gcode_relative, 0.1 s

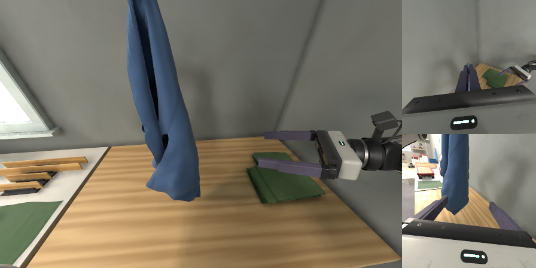R 502 -42 1114, 12 96 -26, 99 -13 0, 128. L 446 250 1461, 86 -35 -38, -38 -92 0, 4. Base. Head 20 33. Camera 154 31 1355, 79 29 -54, 34 -94 0

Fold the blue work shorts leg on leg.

T2 G91 G1 X2.0 Y6.3 Z0.1 A-0.3 B-0.5 C3.0 S0.0
